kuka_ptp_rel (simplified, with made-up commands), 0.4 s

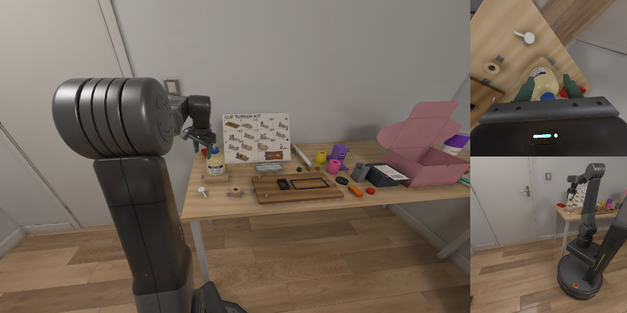R joints 28 21 72 5 74 37, 496 -279 967, 25 -3 -97, 88 43 21, 59. Torso joints 253. Head -34 31. Camera -95 -52 1318, 71 -48 -51, -57 -82 0

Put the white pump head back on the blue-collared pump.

PTP_REL {A1 0.09, A2 -4.86, A3 11.58, A4 3.03, A5 -12.71, A6 -17.44}
